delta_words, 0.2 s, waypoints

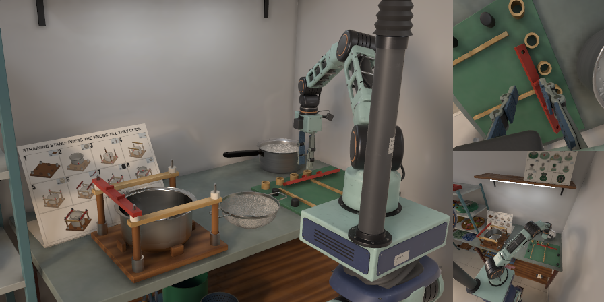R 296 602 1690, 0 100 -1, -40 1 92, 45. Base. Camera 1551, 0 32 95, 100 -1 0

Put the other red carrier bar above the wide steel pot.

R right 39 down 10 away 36 ccw 5 B500500500
